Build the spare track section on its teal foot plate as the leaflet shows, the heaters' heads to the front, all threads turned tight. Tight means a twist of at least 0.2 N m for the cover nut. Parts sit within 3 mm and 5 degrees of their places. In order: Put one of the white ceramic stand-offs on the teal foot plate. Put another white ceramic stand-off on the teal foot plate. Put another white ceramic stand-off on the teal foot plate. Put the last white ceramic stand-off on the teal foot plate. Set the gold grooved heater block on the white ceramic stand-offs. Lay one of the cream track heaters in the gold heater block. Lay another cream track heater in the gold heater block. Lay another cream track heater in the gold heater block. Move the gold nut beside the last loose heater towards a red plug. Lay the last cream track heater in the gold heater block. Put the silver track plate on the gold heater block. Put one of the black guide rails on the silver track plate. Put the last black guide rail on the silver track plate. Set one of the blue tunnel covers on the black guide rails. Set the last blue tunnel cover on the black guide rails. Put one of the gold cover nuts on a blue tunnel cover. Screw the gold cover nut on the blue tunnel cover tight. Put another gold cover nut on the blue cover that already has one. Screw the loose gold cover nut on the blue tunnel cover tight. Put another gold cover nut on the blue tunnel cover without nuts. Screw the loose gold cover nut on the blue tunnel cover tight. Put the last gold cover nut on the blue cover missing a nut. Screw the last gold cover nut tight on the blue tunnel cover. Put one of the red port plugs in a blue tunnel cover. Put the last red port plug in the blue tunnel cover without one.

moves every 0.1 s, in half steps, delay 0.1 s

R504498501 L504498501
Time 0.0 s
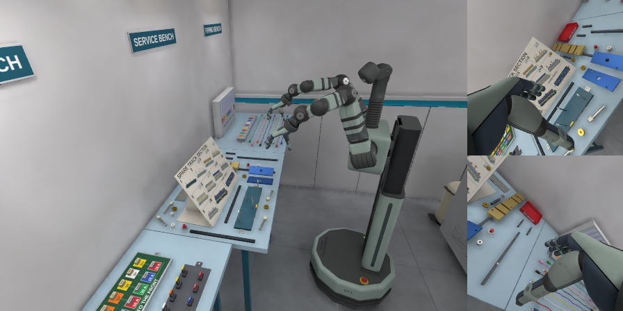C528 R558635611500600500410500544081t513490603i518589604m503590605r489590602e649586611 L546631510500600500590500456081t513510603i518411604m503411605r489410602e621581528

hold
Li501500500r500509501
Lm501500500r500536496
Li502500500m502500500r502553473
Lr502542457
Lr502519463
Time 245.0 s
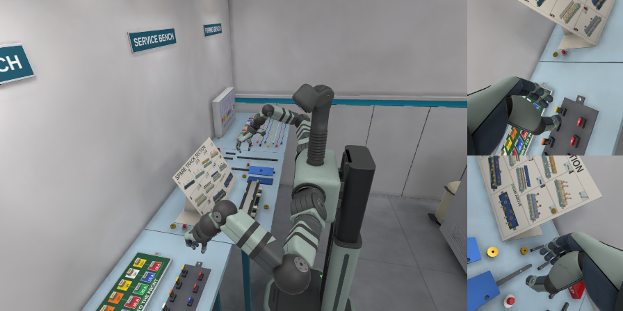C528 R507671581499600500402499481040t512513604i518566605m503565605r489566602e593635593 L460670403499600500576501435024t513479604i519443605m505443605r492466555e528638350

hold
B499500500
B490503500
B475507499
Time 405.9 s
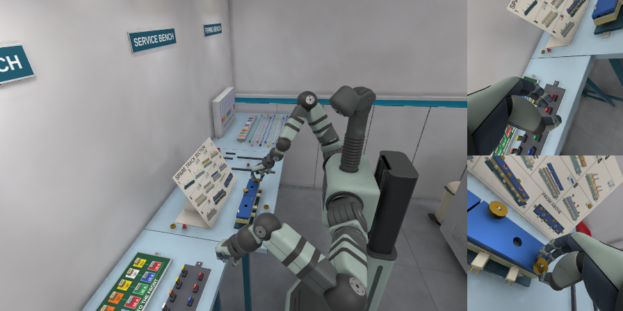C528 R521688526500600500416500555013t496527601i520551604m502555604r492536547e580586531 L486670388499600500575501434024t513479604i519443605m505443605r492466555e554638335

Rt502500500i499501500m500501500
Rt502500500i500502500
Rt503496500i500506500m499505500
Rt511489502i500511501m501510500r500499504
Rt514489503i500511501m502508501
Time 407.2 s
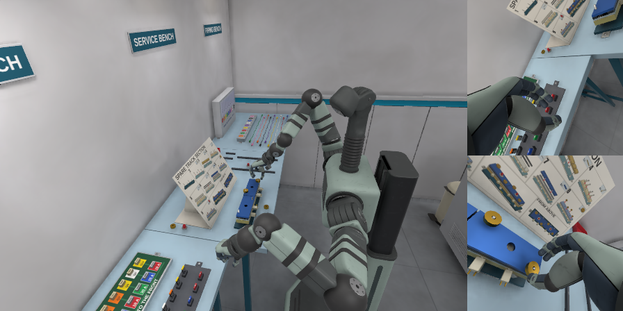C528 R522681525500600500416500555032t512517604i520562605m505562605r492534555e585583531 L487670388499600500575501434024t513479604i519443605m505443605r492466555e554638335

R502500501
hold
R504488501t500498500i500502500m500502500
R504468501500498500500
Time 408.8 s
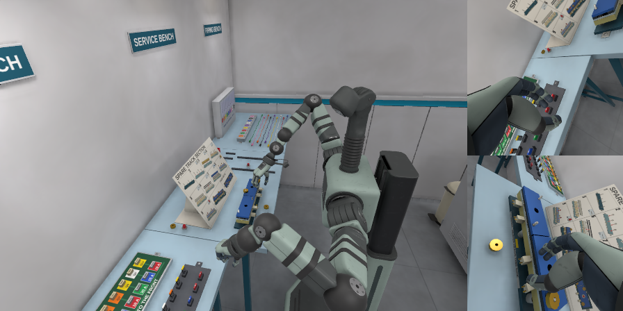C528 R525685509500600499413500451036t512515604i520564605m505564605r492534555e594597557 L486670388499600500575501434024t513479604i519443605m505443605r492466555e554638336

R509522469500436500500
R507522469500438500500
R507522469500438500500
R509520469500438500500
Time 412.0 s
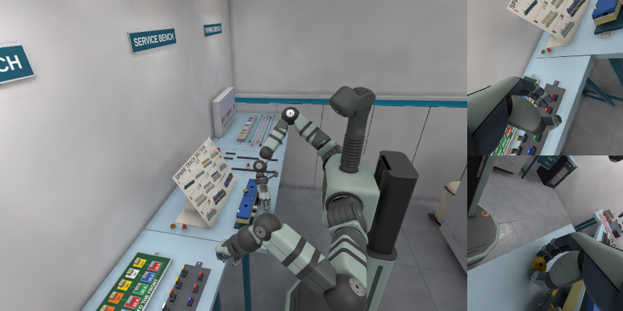C528 R529705494500600500507500400022t512521605i520556605m505555606r492534555e566609549 L486670388499600500575501434024t513479604i519443605m505443605r492466555e554638336

Rt501506499i500498500m500496499
Rt502517495i499494498m500491497r500500498
Rt502523493i499492497m499489496
R501496503i499491497r500500497
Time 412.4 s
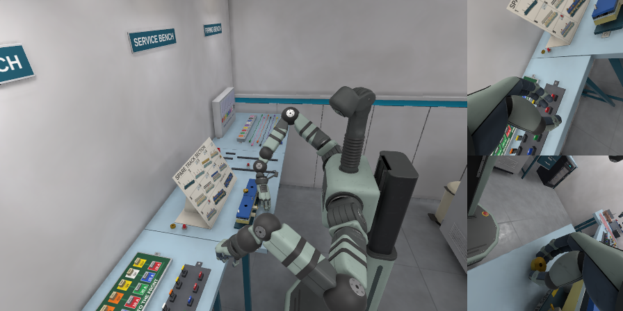C528 R529705494500600500507500400019t513522604i520554605m505553605r492534554e566609549 L486670388499600500575501434024t513479604i519443605m505443605r492466555e554638336

R501482503t502522492i499490497m500488495
R502462501t502522492r500500498
R500436500500498500500i498489496m500488495r500500498
R492420499500492500500t502523492r500500498
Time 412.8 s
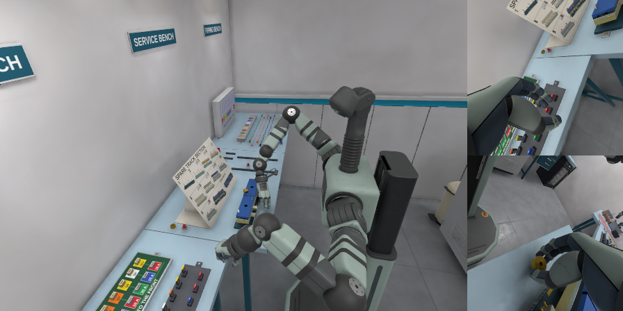C528 R529701494500600499507499400017t513524604i521554605m506553605r492534552e568607549 L486670388499600500575501434024t513479604i519443605m505443605r492466555e554638336

R469422493500476500500m499487494r500500498
R445432488500458500500t502524491i497489496r500500498
R433446485500450500500t503527489i497487495m499486493r500501498
R435460486500452500500
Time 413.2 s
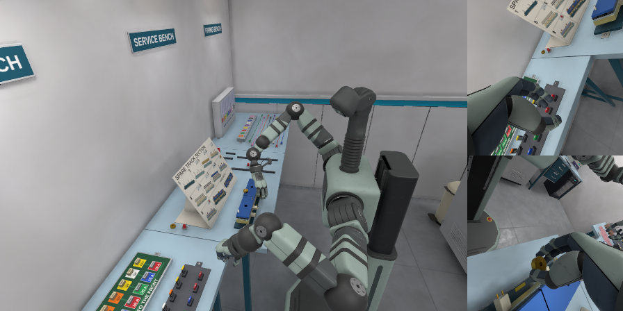C528 R520683492500600500530500405017t513524604i520554605m505553605r492534549e565601539 L487670388499600500575501434024t513479604i519443605m505443605r492466555e554638336

R459488491500466500500r500501499
R482514496500482500500r500501499
R497516501
hold
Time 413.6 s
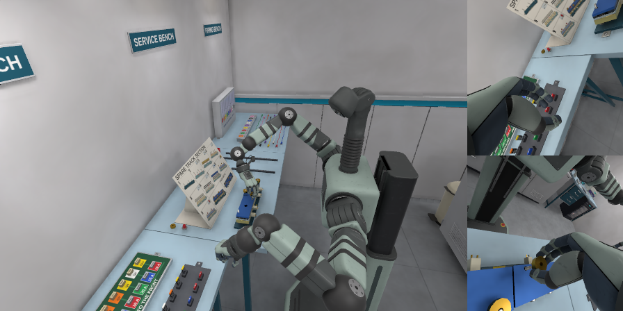C528 R512682490501600500550500413016t513524604i520554605m504553605r492535548e558605533 L486670388499600500575501434024t513479604i519443605m505443605r492466555e554638336

hold
hold
R503502503
R505508504499498502500
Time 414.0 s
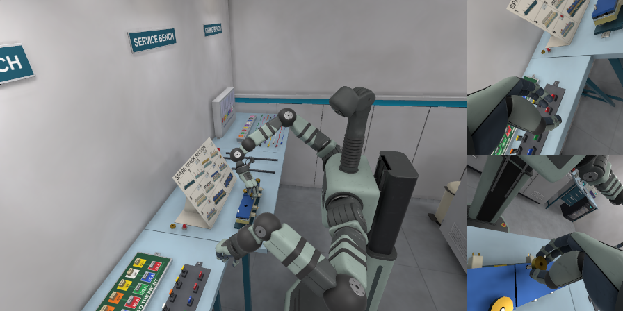C528 R512683490501600500550500413016t513524604i520554605m504553605r492535547e558605533 L486670388499600500575501434024t513479604i519443605m505443605r492466555e554638335

R505510504
R503508503
hold
hold
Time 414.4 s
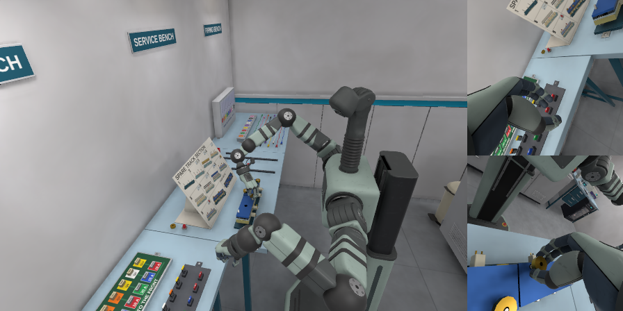C528 R512685490500600500550500414016t513524604i520554605m504552605r492535547e558605533 L486670388499600500575501434024t513479604i519443605m505443605r492466555e554638335

Rt502527489i498486495m501487494r500501499
hold
R504500501t501526490
R504506501500502500500t501524491i497488496m500488495
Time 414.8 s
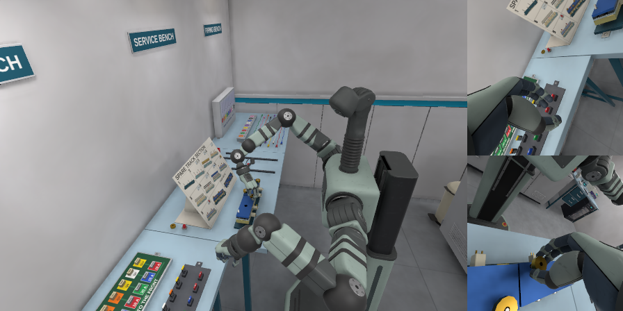C528 R512685490500600500550500414016t512524604i521554605m504553605r492536547e558605533 L486670388499600500575501434024t513479604i519443605m505443605r492466555e554638335

R502512501500506500500
R502510501500528500500t502522492m500488495
R502502501500556500500i498488496m500489495
R502500501500584500500t503522492e542500565
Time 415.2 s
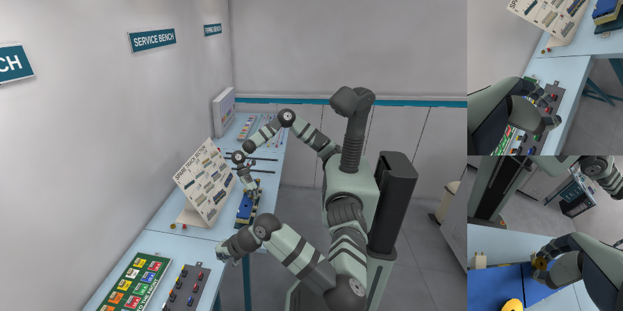C528 R512687490500600500537500407017t511524604i520554605m505553605r492536546e561605538 L486670388499600500575501434024t513479604i519443605m505443605r492466555e554638336

R502500501500604500500i498489496
R502500501500612500500t503521493m500490496
R502500501500612500500
R502500501500612500500
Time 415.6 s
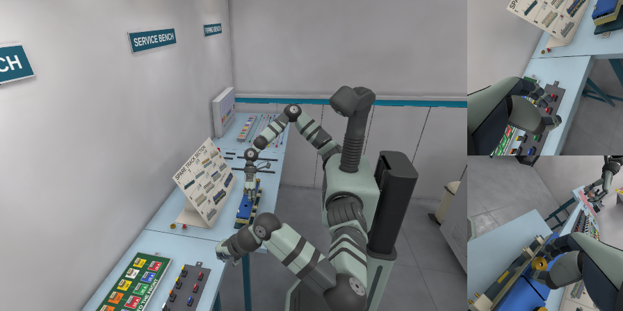C528 R512687490501600500471500404017t511524604i520553605m505553605r492536546e569604548 L486670389499600500575501434024t513479604i519443605m505443605r492466555e554638335

R502500501500612500500
R502502501500606500500e494464449
R502502501500600500500t505521493e477464425
R502500501502598501500
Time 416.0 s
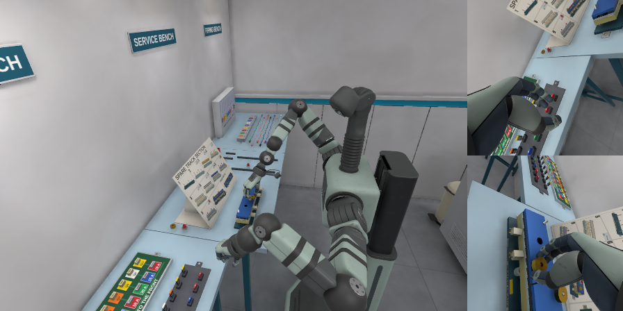C528 R512687490501600499410500457017t510524604i520553605m505553605r492536546e573597543 L486670388499600500575501434024t513479604i519443605m505443605r492466555e554638335

R502500501502598501500e463472382
R502502501500602500500
R502502501500608500500
R502500501500612500500
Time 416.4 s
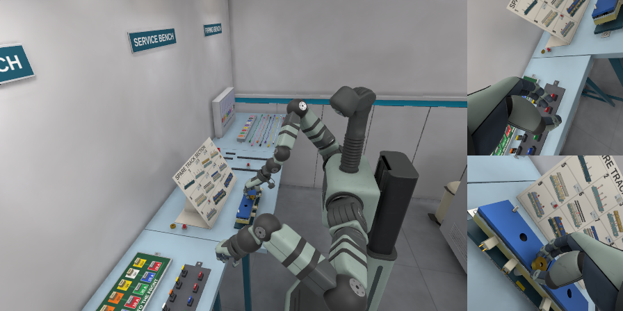C528 R512687491500600499405501530017t511523604i520553605m505553605r492536546e567591519 L486670388499600500575501434024t513479604i519443605m505443605r492466555e554638336

R502500501500614500500
R502500501500606500500e463542422
R502500501500588500500e461548451
R502500501500562500500t502512497i499494498m500494498e465542474
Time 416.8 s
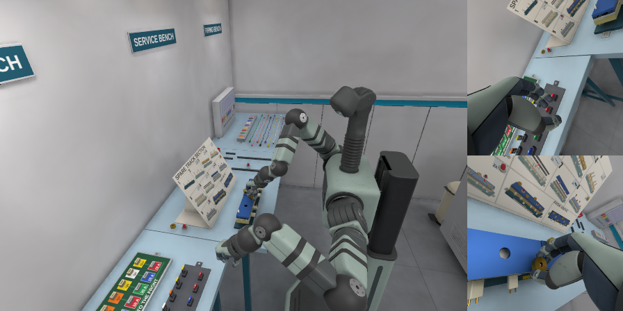C528 R512687491500600500457500590017t512523604i520553605m505553605r492536546e560596498 L486670388499600500575501434024t513479604i519443605m505443605r492466555e554638336

R502500501500532500500t500501500i500499500m500499500
R503500499500496500500t500499500i500501500m500501500
R503498499500458500500e522474508
R502498501498426499500t501500500i500501500m500501500
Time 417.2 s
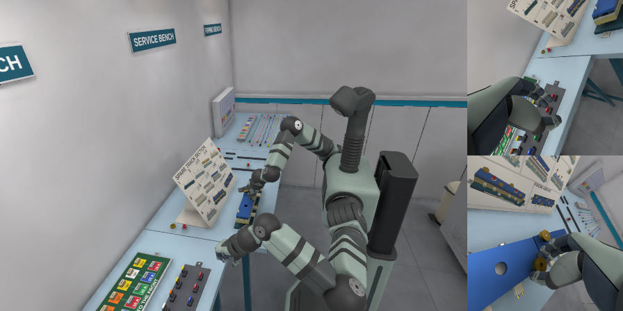C528 R512687491500600501481499598020t511522605i521554605m505554606r492536546e556600495 L486670388499600500575501434024t513479604i519443605m505443605r492466555e554638336

R501498503498402499500t501499500i500501500
R502500501498390499500t500496500i500504500m500504500
R502500501497386501500t500495499i500505500m500507499r500499504
R502498501497388501500t500497499m501505499r500497505
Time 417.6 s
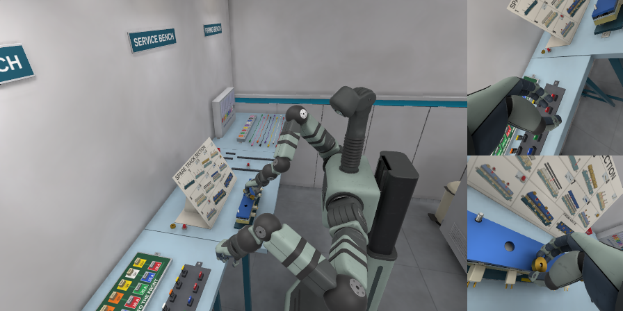C528 R512687490501600500417501555026t512519605i521558605m504557606r492536547e565591513 L486670388499600500575501434024t513479604i519443605m505443605r492466555e554638336

R503498503499396502500t501500500i499502500m501502500r500498506e540496605
R503500503500402500500r500499505e541500586
R503498499500400500500e534504564
R501498498499394502500r500500502e521516559
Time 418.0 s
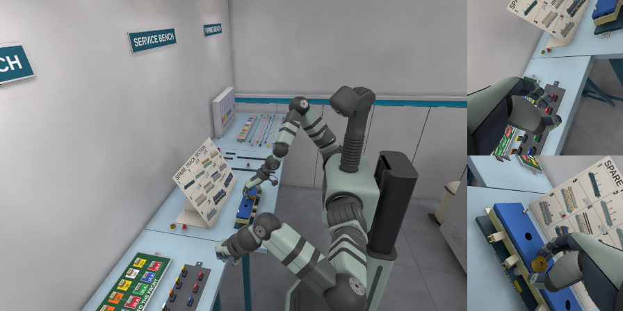C528 R512687490501600499401501490030t512518604i520560605m505561605r492534553e572590530 L486670389499600500575501434024t513479604i519443605m505443605r492466555e554638336

R500498500499390502500
R501500503500386500500r500500501
R500500504500384500500
R501498503500382500500
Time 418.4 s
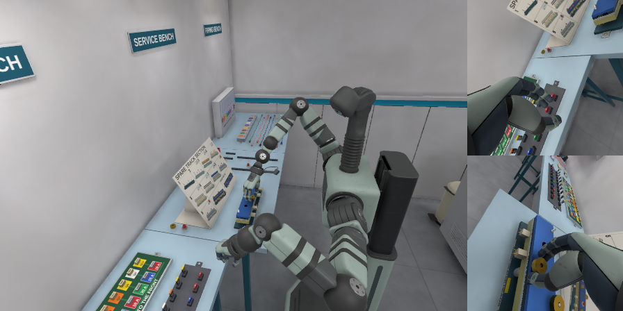C528 R512687490501600500440500420030t513518604i520560605m505561605r492534555e573596541 L486670388499600500575501434024t513479604i519443605m505443605r492466555e554638336

R502498501500382500500
R504500500500384500500
R504500500500386500500
R504500501498384499500
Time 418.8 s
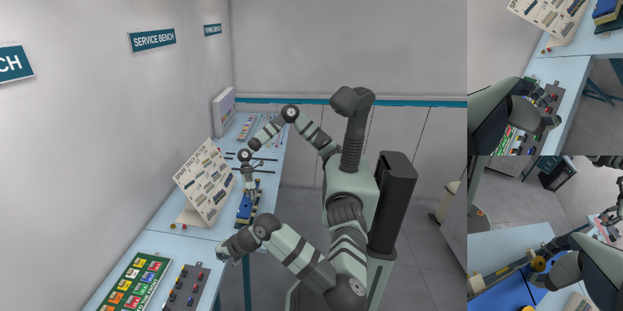C528 R512687490500600500524500403030t513518604i520560605m505561605r492534555e561602535 L486670388499600500575501434024t513479604i519443605m505443605r492466555e554638335

R506500502500384500500
R506498502500386500500t500501500m500499500
R504498501501402498500t500505500i500497500m500495500
R504498501501422498500i500496500m500495500
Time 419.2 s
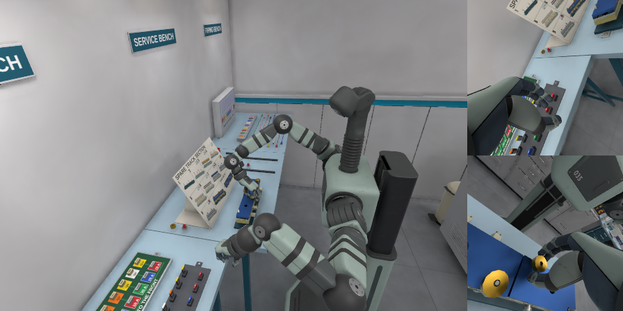C528 R512686491500600500594500465029t513519604i520560605m505560605r492534555e549609512 L486670388499600500575501434024t513479604i519443605m505443605r492466555e554638335

R504498501500452500500t500505500i500496500m500494500
Rt500502500i500496500m500494500
R503500503t500499500i500496500m500499500
Rt500504499i500499500m500498499
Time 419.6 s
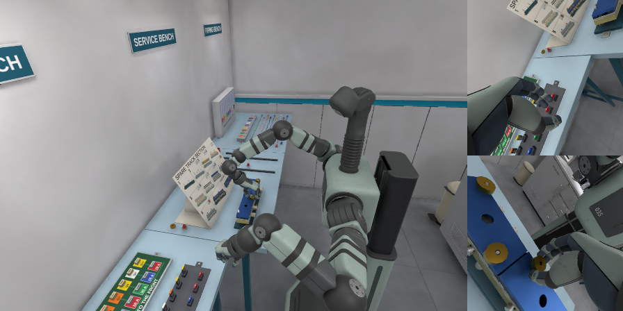C528 R512686490501600500600499493021t513522605i520557605m505555606r492534555e549609506 L486670388499600500575501434024t513479604i519443605m505443605r492466555e554638336

Rt501513497i500497499m500494497r500500498
R502500501500524500500t502520494i499493498m499491496
R504500501500554500500t502521493i499491497m499489495r500500497
R505500504500582500500t502521493i499490497m499488496
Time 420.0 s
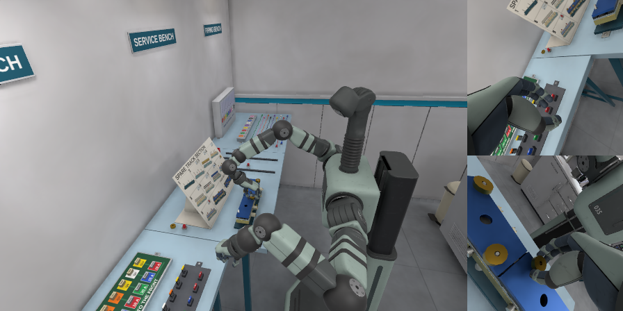C528 R512686490501600500598499480018t513524604i520556605m505554605r492534554e549609512 L486670388499600500575501434024t513479604i519443605m505443605r492466555e554638336

R505498504500604500500m500489496r500500498
R504498501500614500500t503520493r500500498
R504500501500616500500r500500498e550478589
R504498501500616500500
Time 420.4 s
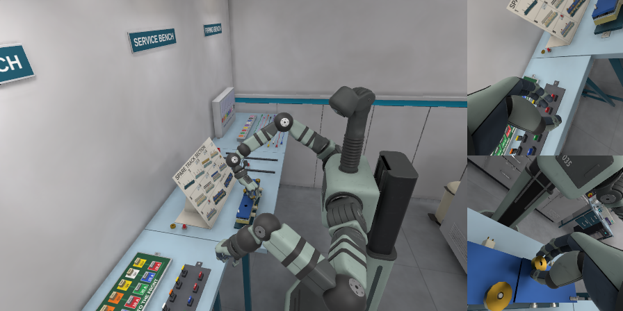C528 R512687490501600500556499417017t511524604i521554605m505553605r492534551e557604531 L486670388499600500575501434024t513479604i519443605m505443605r492466555e554638335

R504498501500616500500t504521492r500500498
R504500500500616500500
R504498500502616501500
R504498500502616501500t504521493r500501498e543470510
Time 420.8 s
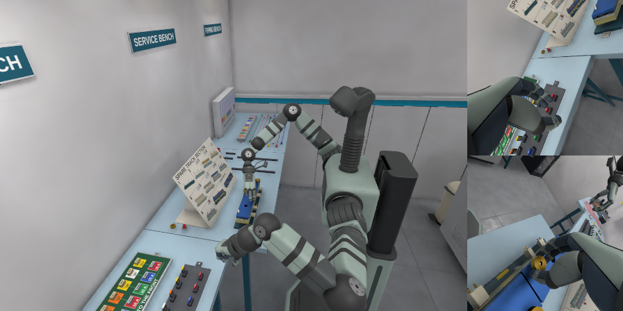C528 R512687490501600499483500402017t512524604i521554605m505553605r492534549e567600540 L486670389499600500575501434024t513479604i519443605m505443605r492466555e554638335

R503500497500616500500
R503500497500612500500
R503500497500608500500e491474445
R503500499502606501500t505521492i498491497r500501500e468498449
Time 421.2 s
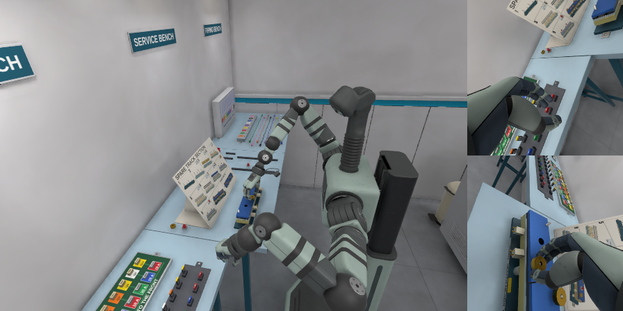C528 R512687491501600499414501449017t512524604i520554605m505553605r492535547e574592537 L487669389499600500575501434024t513479604i519443605m505443605r492466555e554638335

R503500499501604503500e456500424
R501498498501604503500
R501498498500608500500
R501498498500614500500
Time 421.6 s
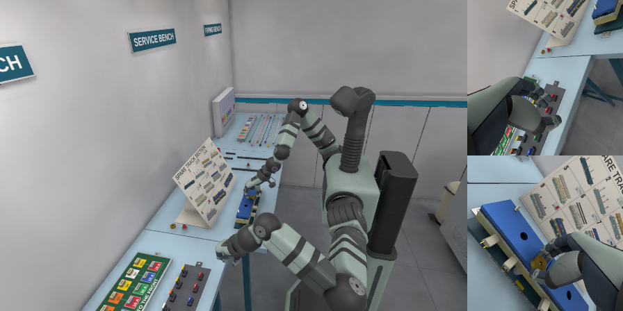C528 R512687491501600499406501535017t513524604i520554605m505552605r492536547e566590513 L486670388499600500575501434024t513479604i519443605m505443605r492466555e554638336

R499498497502618501500
R499500497502612501500
R500498500501592503500e461546445
R500498500499566502500t503513497i499495499m500494498e462546477
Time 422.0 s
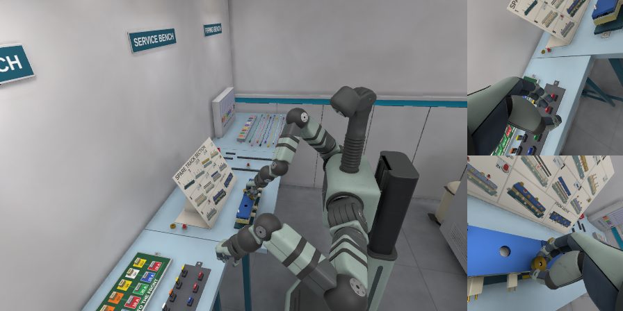C528 R512687491500600500463500593017t512524604i520554605m505552605r492536547e559597495 L487670388499600500575501434024t513479604i519443605m505443605r492466555e554638336

R500498500500536500500t501502500i500499500m500499500e473532492
R500498500500500500500t500499500i500501500m500500499
R500500500500462500500m500501500e521474501
R500500500500430500500t501500500i500501500
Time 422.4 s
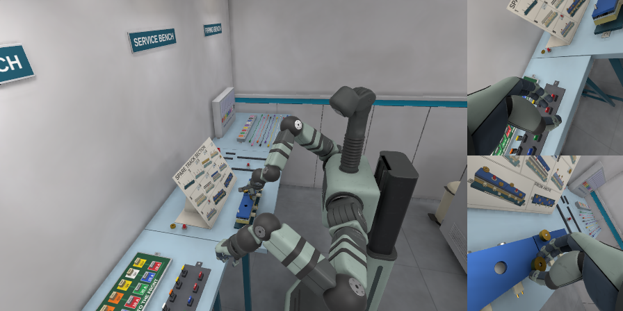C528 R512687491500600500482500598020t512521605i520555605m505554606r492536547e556600496 L486670388499600500575501434024t513479604i519443605m505443605r492466555e554637336

R502498501500406500500t501500500i500502500m500501500
R502500501498390499500t500497499i500504500m500504499
R502500501498384499500t500496499i500505500m500507499r500499503
R504500501499388502500t500497500r500499504
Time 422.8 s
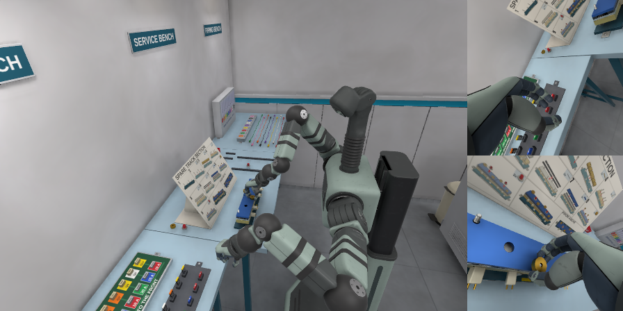C528 R512687490501600500425501566024t513520604i520557605m505556605r492536547e563591506 L486670388499600500575501434024t513479604i519443605m505443605r492466555e554638336

R504498501499396502500i500501500m500502500r500499505e539494602
R502498501500400500500r500499505e540500588
R503498499500400500500t500501500e535502566
R503500499498396499500e521514559
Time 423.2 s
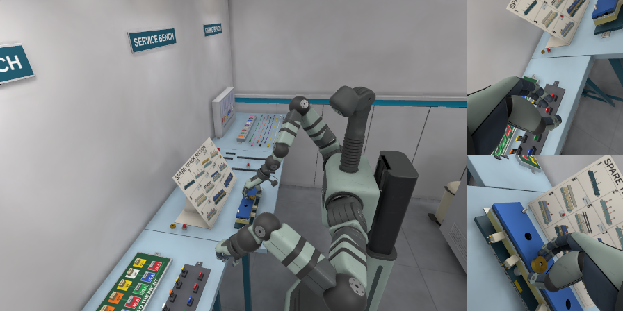C528 R512687490501600500400501492031t512517604i520561605m505561605r492534553e572590528 L486670389499600500575501434024t513479604i519443605m505443605r492466555e554638336

R500498500497390501500r500500501
R499498502499386502500r500500501
R501498503499384502500
R502498501500382500500
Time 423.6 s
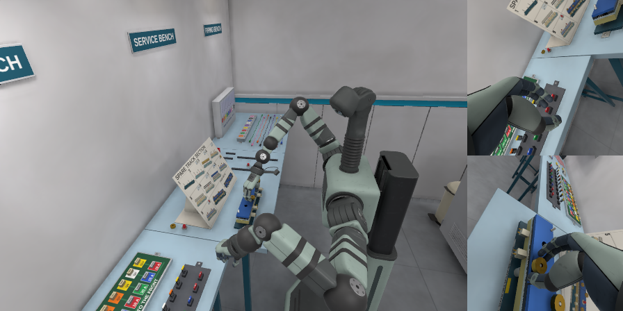C528 R512687490501600500447500415030t513518604i520560605m505561605r492534555e571597541 L486670389499600500575501434024t513479604i519443605m505443605r492466555e554638336

R502500501500384500500
R504500501500384500500
R504500500500384500500
R504500501500384500500
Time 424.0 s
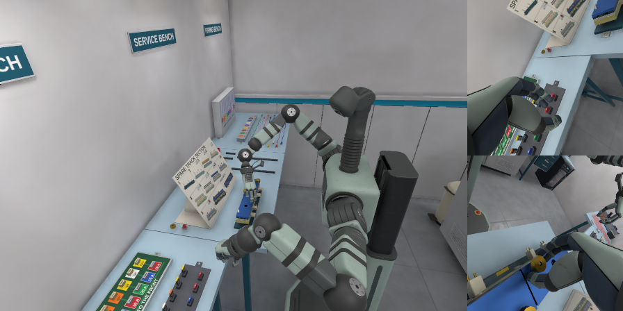C528 R512687490500600500521500402030t513518604i520560605m505561605r492534555e561602535 L486670388499600500575501434024t513479604i519443605m505443605r492466555e554638335

R506500502500384500500
R506498502500386500500i500501500
R504498501501400498500t500503500i500497500m500497500
R504498501501418498500t500504500i500496500m500496500
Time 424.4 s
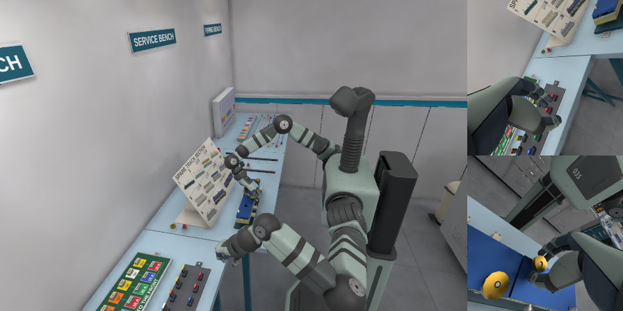C528 R512687491500600500593500463030t513518604i520561605m505560605r492534555e549609512 L486670388499600500575501434024t513479604i519443605m505443605r492466555e554638335

R504500501500450500500t500504500m500496500
R504498501500480500500t500504500i500496500m500496500
Rt500504500i500501500m500496500
Rt500499500i500501500m501500500
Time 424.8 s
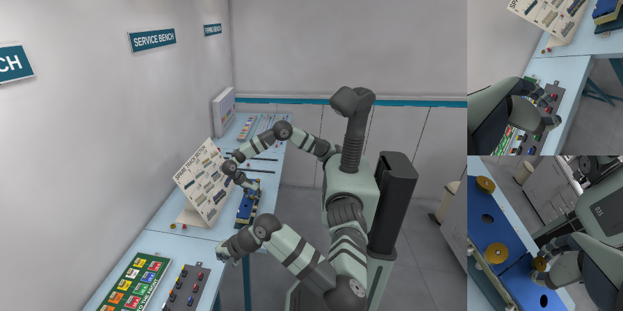C528 R512686491501600500600499494021t513522604i520557605m505556605r492534555e548610506 L486670388499600500575501434024t513479604i519443605m505443605r492466555e554638336

Rt501508498i499496499m500497499r500500499
R502500501499522502500t501512497i499493499m500495498r500500497
R504500501499552502500t501509498i500495499
R503500503500580500500t501510497i499494499m500495498r500500498
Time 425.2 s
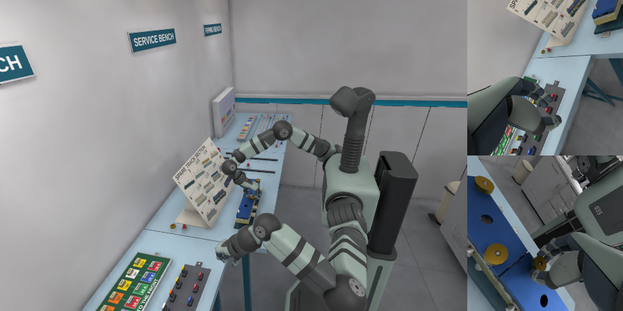C528 R512687490500600500599500487019t513524604i520557605m505555605r492534554e549609508 L486670388499600500575501434024t513479604i519443605m505443605r492466555e554638336

R503500503500602500500t502512496i499494498m500495498r500500498
R504498501500614500500t503514496i499493498m500494498r500500498
R504498501500616500500t504516495i499492497m500493497r500500498e550476589
R504498501500616500500t504518494i499491498r500500498
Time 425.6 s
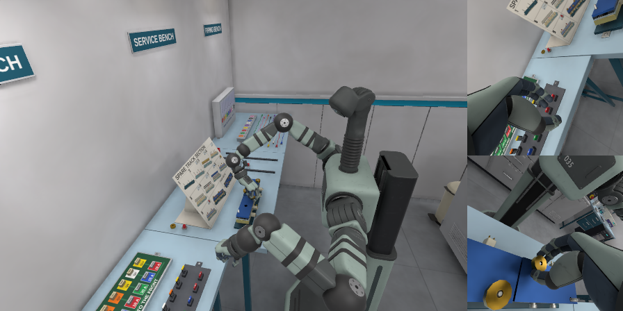C528 R512687490501600500558500418017t511525604i520556605m505554604r492534551e557604530 L486670389499600500575501434024t513479604i519443605m505443605r492466555e554638335

R504498501500616500500m499493497r500500498
R504498500500616500500t505519493i498490497m499492497r500501498
R504498500500616500500r500501498
R504498500500616500500
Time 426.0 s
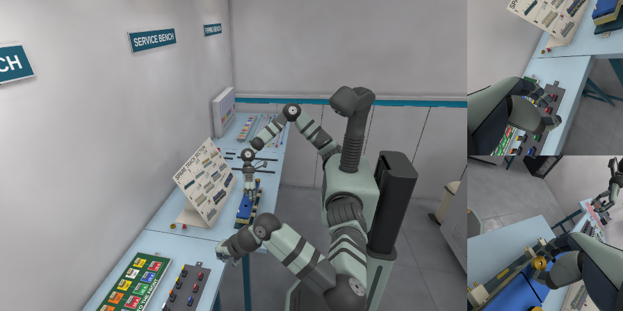C528 R512687491501600500474500404017t511525604i520555605m505553604r492534548e570598541 L486670389499600500575501434024t513479604i519443605m505443605r492466555e554638335

R503500497500616500500
R503500497502612501500r500501499
R503500497502608501500e493474446
R503500499502604501500e471496453
